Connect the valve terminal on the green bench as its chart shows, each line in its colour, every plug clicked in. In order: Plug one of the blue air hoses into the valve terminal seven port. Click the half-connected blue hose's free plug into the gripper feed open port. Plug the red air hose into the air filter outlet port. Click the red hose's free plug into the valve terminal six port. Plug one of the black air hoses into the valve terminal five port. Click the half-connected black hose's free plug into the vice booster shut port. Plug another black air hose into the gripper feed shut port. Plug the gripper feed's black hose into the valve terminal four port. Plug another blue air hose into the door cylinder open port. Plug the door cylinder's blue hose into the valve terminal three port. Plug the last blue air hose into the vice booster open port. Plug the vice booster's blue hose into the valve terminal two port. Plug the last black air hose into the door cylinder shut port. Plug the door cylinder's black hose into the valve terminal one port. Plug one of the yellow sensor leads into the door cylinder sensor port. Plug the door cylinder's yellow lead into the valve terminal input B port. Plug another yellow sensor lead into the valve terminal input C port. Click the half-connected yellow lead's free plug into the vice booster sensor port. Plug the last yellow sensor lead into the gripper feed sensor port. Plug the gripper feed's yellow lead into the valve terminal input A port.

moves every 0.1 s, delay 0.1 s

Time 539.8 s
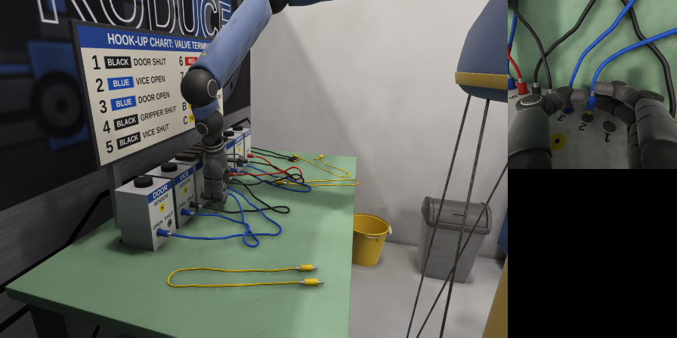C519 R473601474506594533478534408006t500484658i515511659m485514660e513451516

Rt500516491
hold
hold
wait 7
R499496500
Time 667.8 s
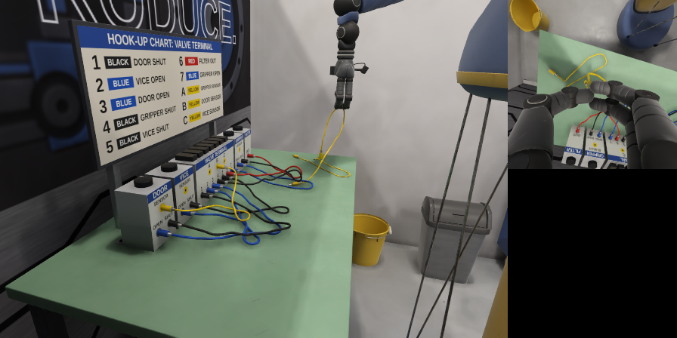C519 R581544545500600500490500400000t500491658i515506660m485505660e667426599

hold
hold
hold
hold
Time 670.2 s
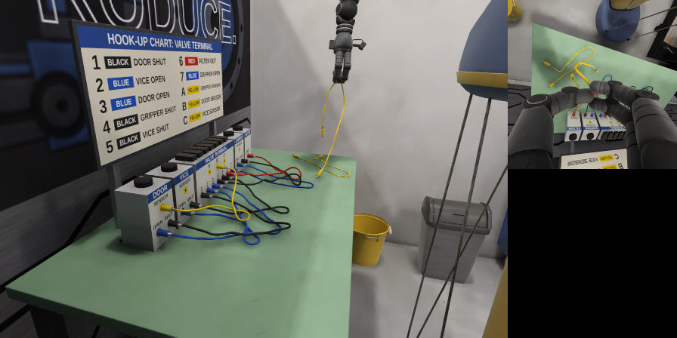C519 R579520556491596474492474404000t500491658i515505660m485505660e691413591

R492472506493500502500e504492497
R490472505493500502500e501485497
R490472505493499502500e499488498
R490472505493499502500e499494499
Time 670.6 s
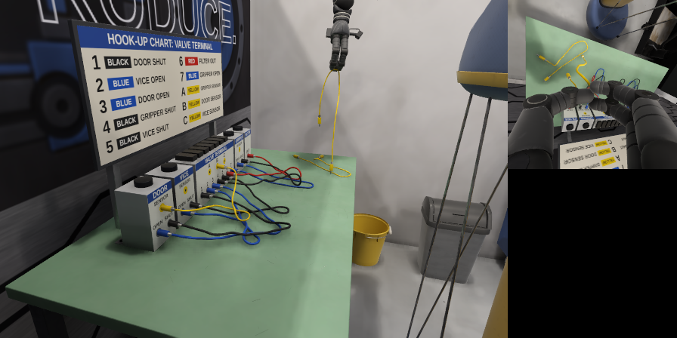C519 R576508559489593465493464407000t500491658i515505660m485505660e694409589

R491473505494500502500e500498500
R493477504495500502500e498490498
R495483502e497482497
R497490500498499501500e497486498
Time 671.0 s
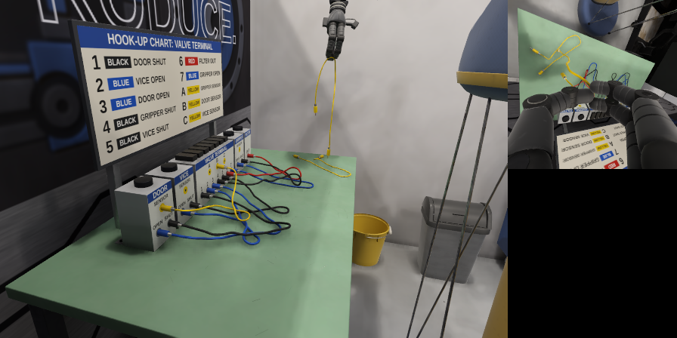C519 R572499561486590458495457410000t500491658i515505660m485505660e694406589

hold
hold
hold
hold
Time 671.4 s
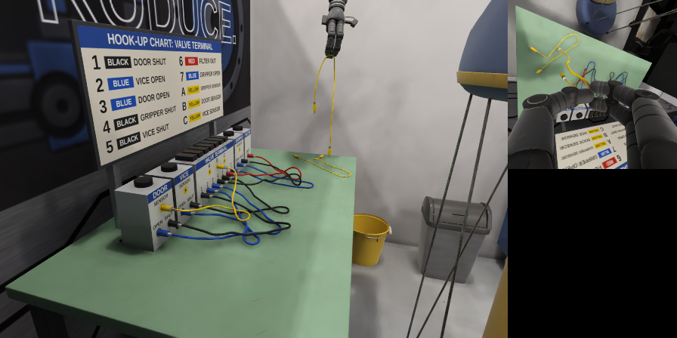C519 R571497561486589456496456411000t500491658i515505660m485505660e693402588

hold
R501498498
hold
hold
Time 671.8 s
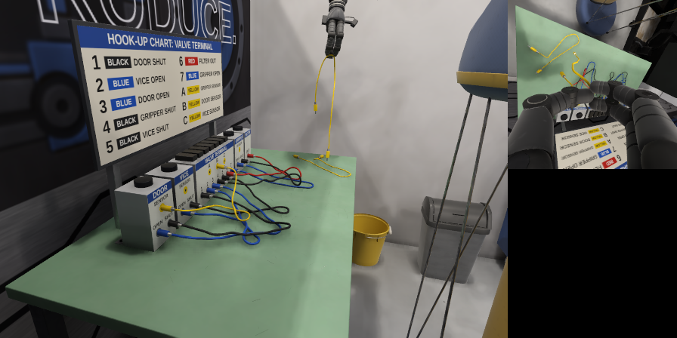C519 R572497561486589456496455411000t500491658i515505660m485505660e693402588

hold
hold
hold
hold
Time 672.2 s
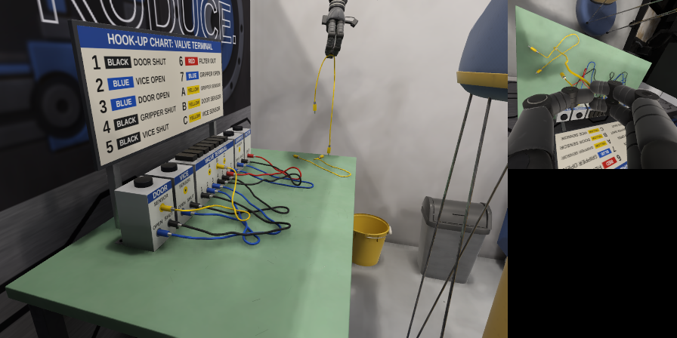C519 R572497561486589456496455411000t500491658i515505660m485505660e693402588

hold
hold
hold
hold
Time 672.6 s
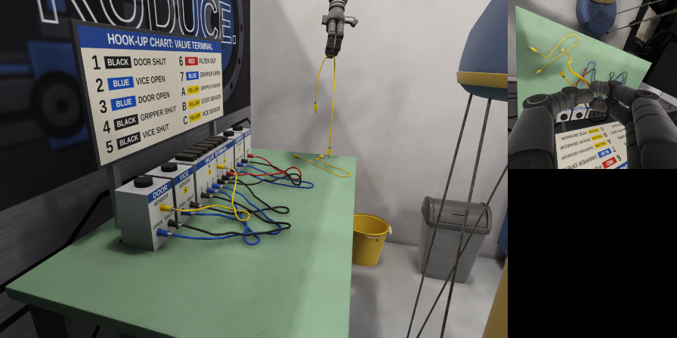C519 R572497561486589456496455411000t500491658i515505660m485505660e693402588

hold
hold
hold
hold
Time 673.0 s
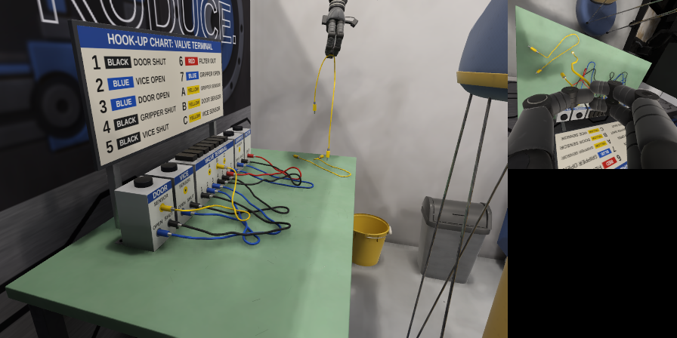C519 R572497561486589456496455411000t500491658i515505660m485505660e693402588

hold
hold
hold
hold
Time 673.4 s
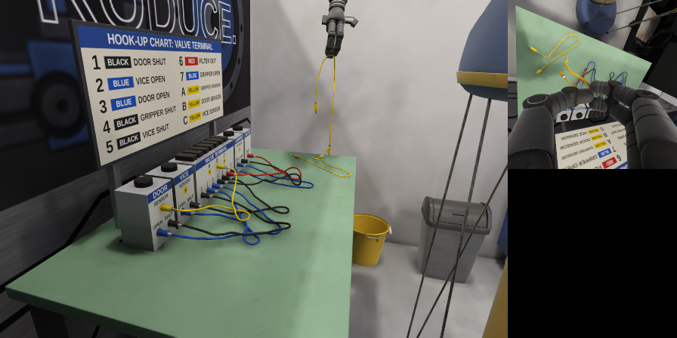C519 R572497561486589456496455411000t500491658i515505660m485505660e693402588

hold
hold
hold
hold
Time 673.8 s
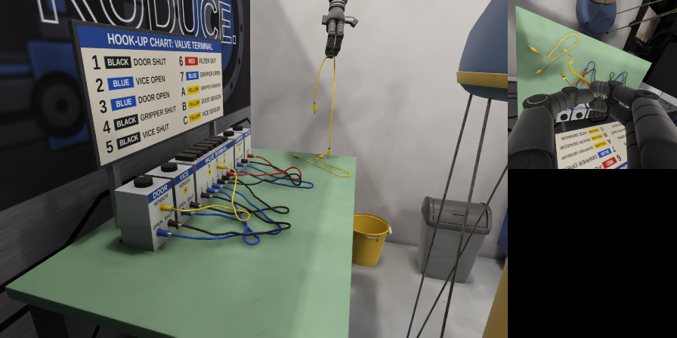C519 R572497561486589456496455411000t500491658i515505660m485505660e693402588

hold
hold
hold
hold
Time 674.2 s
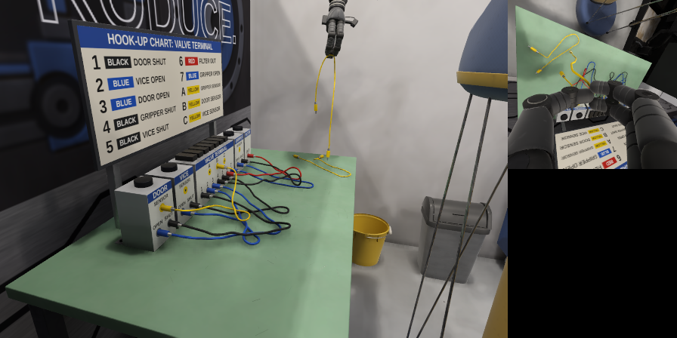C519 R572497561486589456496455411000t500491658i515505660m485505660e693402588

hold
hold
hold
hold
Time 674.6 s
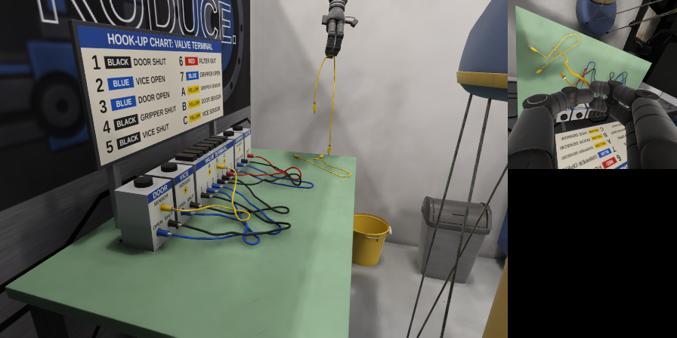C519 R572497561486589456496455411000t500491658i515505660m485505660e693402588

hold
hold
hold
hold
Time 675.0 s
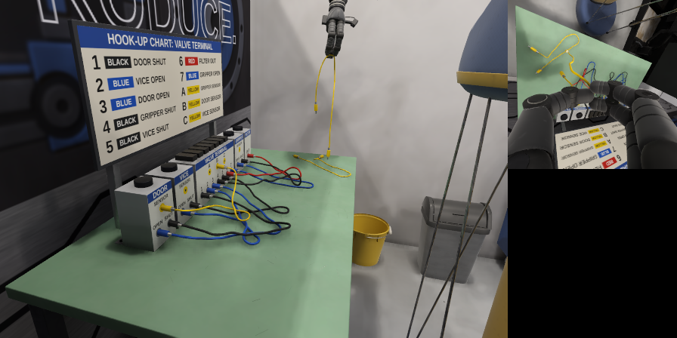C519 R572497561486589456496455411000t500491658i515505660m485505660e693402588

hold
hold
hold
hold
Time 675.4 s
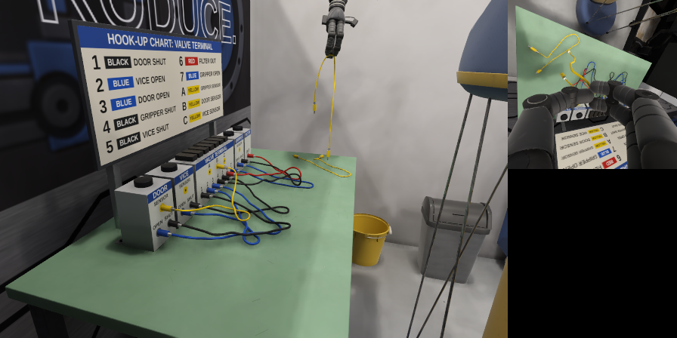C519 R572497561486589456496455411000t500491658i515505660m485505660e693402588

hold
hold
hold
hold
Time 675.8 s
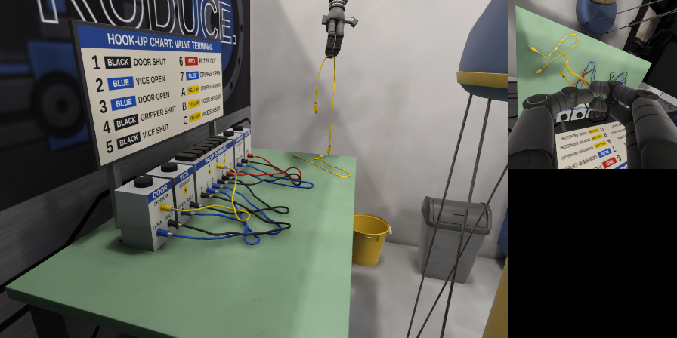C519 R572497561486589456496455411000t500491658i515505660m485505660e693402588

hold
hold
hold
hold
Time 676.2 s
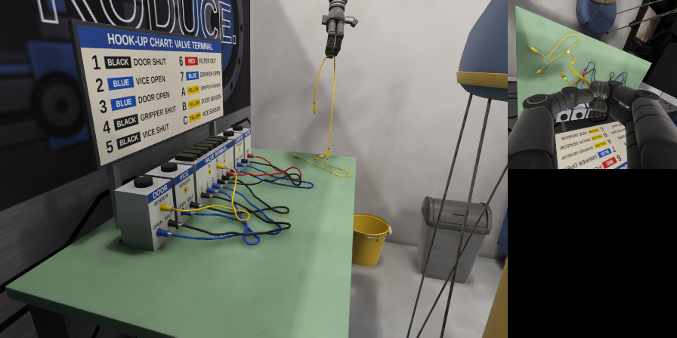C519 R572497561486589456496455411000t500491658i515505660m485505660e693402588

hold
hold
hold
hold
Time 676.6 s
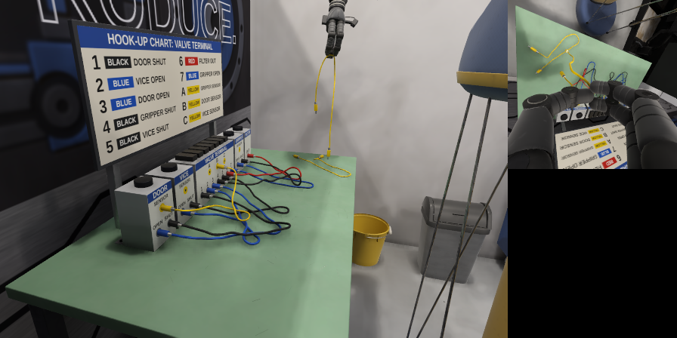C519 R572497561486589456496455411000t500491658i515505660m485505660e693402588

hold
hold
hold
hold
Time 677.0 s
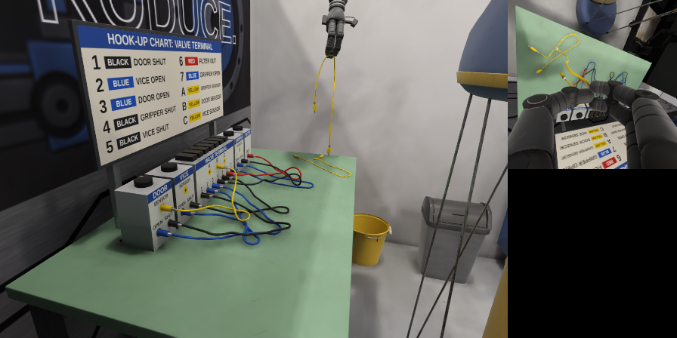C519 R572497561486589456496455411000t500491658i515505660m485505660e693402588

hold
hold
hold
hold
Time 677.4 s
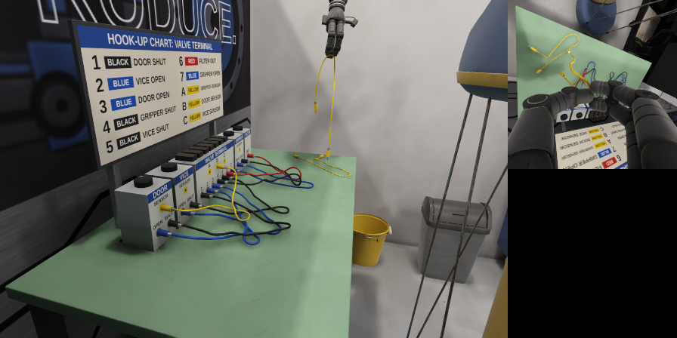C519 R572497561486589456496455411000t500491658i515505660m485505660e693402588

hold
hold
hold
hold
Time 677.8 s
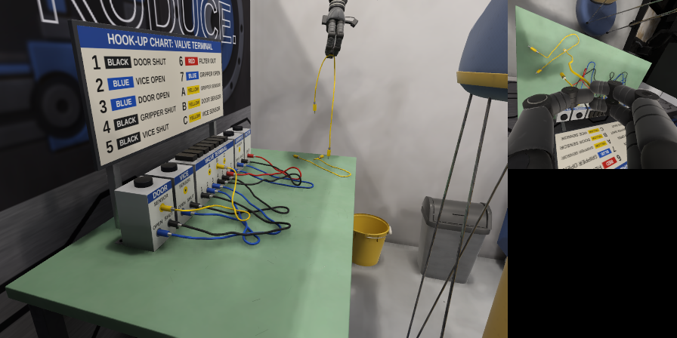C519 R572497561486589456496455411000t500491658i515505660m485505660e693402588

hold
hold
hold
hold
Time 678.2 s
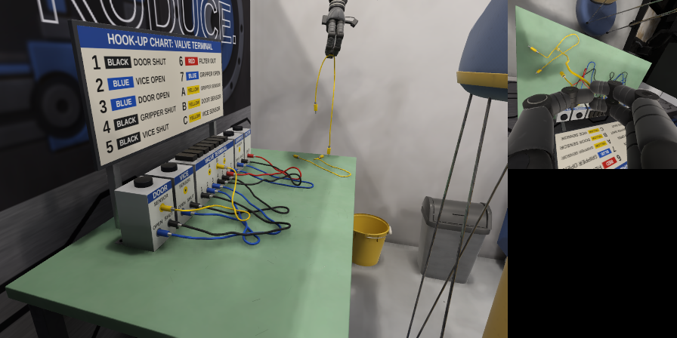C519 R572497561486589456496455411000t500491658i515505660m485505660e693402588

hold
hold
hold
hold
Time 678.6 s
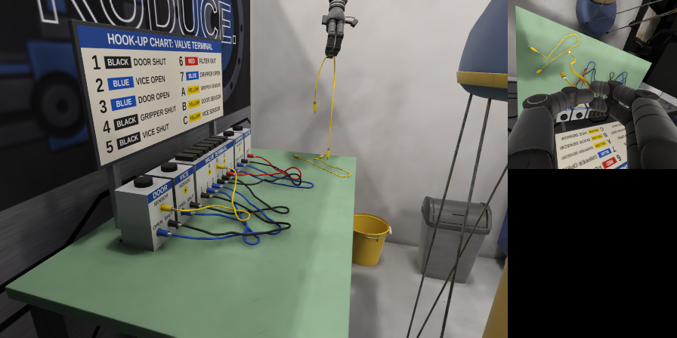C519 R572497561486589456496455411000t500491658i515505660m485505660e693402588

hold
hold
hold
hold
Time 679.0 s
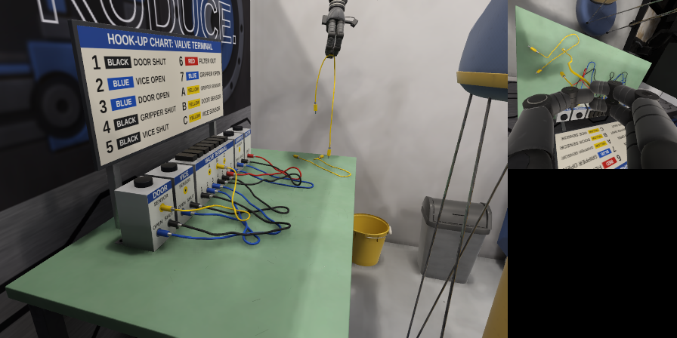C519 R572497561486589456496455411000t500491658i515505660m485505660e693402588

hold
R500499497
R500499490500501498500
R501500481499502496500
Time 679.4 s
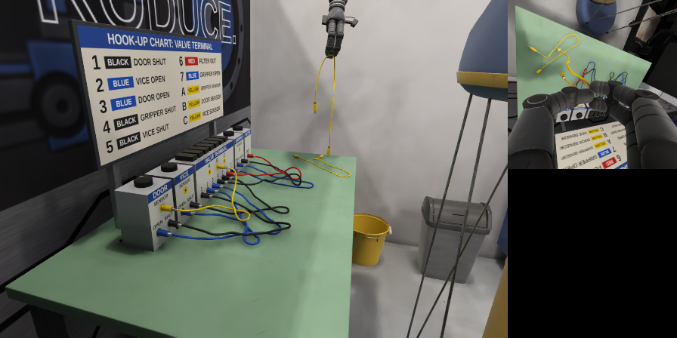C519 R572497561486589456496455411000t500491658i515505660m485505660e693402588

R501500471497503494500
R501501463496504492500
R500502457495505490500
R499505454495507489500e478515511
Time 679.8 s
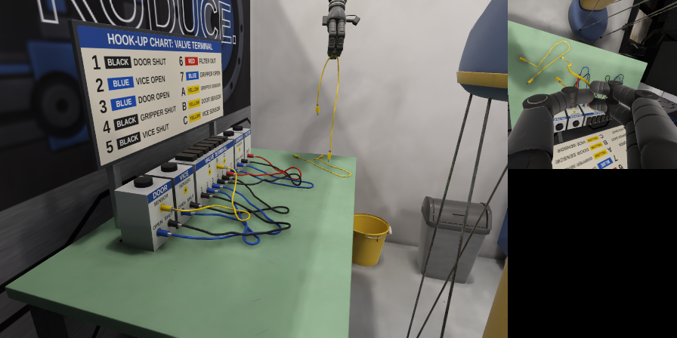C519 R572497551491588454488453412000t500491658i515505660m485505660e689404590

R497508454495508490500
R494511455494508491500
R492516457495509491500
R490519459496510492500
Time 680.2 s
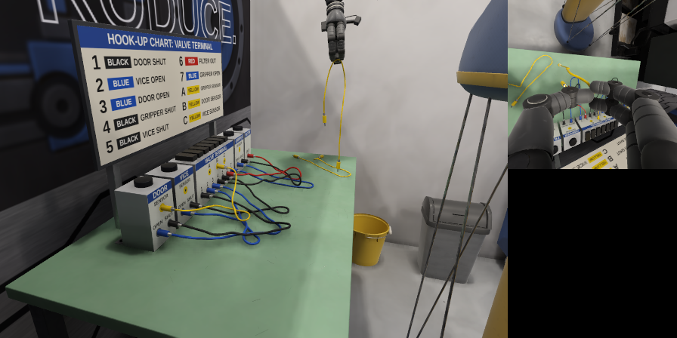C519 R570501531499586448472450418000t500491658i515505660m485505660e680410594

R489521460496510493500
R488522460497510494500
R487523461498510495500
R486523462499509495500
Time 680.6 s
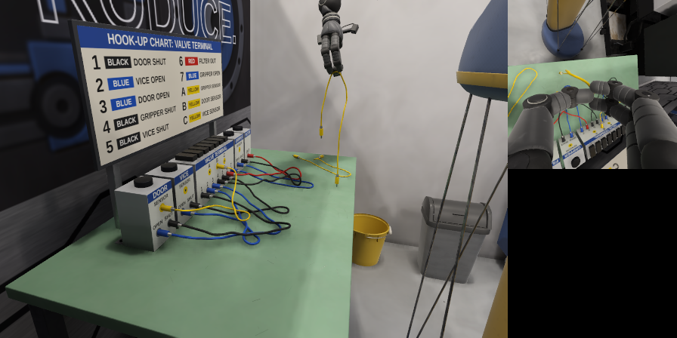C519 R565511513501583444453451427000t500491658i515505660m485505660e667416598

R486523462500508495500
R486523463500508496500
R487523463500508496500
R489524463501508496500
